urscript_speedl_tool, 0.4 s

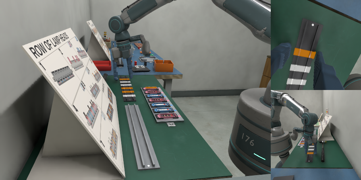R -23 282 940, 19 98 3, 97 -20 15, 56. Base. Camera 310, 1 35 94, 100 -2 0

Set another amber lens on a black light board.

speedl(in_tool([-0.001, -0.003, 0.013, 0.01, 0.00, 0.00]), a=5)
rq_move(95)
set_base([0.000, 0.000, 0.000])
